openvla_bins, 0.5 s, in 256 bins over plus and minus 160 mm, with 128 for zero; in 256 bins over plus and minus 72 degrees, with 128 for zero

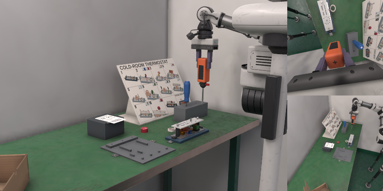R 269 -133 1526, 0 98 21, -73 -14 67, 42. Base. Camera 1284, -1 -98 -21

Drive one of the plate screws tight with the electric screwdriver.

106 153 81 129 128 128 74 128 128 128
